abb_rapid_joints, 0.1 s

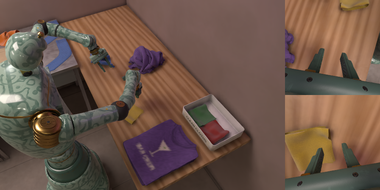R joints 77 0 -91 55 103 -91 -34, 530 21 865, 1 4 -100, 88 47 3, 45. L joints 83 73 -95 111 109 -54 -40, 460 281 952, 26 -46 -85, -96 -12 -23, 40. Torso joints 357. Base. Camera 191 -825 1984, 27 58 -77, 89 -46 -3
T_ROB_R: MoveAbsJ [77.4,-0.5,-91.0,55.5,102.8,-91.3,-33.8], vmax, fine, tool0;
T_ROB_R: g_MoveTo 44.7;
T_ROB_L: MoveAbsJ [83.2,72.9,-95.2,111.4,108.6,-53.6,-39.6], vmax, fine, tool0;
T_ROB_L: g_MoveTo 39.8;
Set_torso [356.7];
Set_base [0.0,0.0,0.0];

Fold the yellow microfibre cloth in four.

T_ROB_R: MoveAbsJ [78.9,1.0,-91.4,59.1,103.5,-92.0,-31.5], vmax, fine, tool0;
T_ROB_L: MoveAbsJ [83.3,73.0,-95.2,111.5,108.5,-53.6,-39.5], vmax, fine, tool0;
Set_base [-0.1,0.1,0.0];
